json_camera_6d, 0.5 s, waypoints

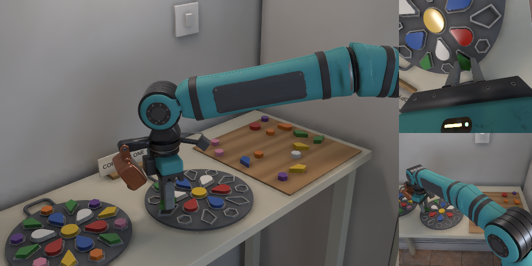R -72 147 1005, 2 91 42, 36 39 -85, 25. Camera 597, -2 -91 -42
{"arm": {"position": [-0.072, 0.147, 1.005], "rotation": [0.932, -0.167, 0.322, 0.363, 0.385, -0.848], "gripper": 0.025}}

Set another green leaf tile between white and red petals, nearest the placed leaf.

{"arm": {"position": [-0.071, 0.162, 1.012], "rotation": [0.932, -0.167, 0.322, 0.363, 0.385, -0.848], "gripper": 0.000}}
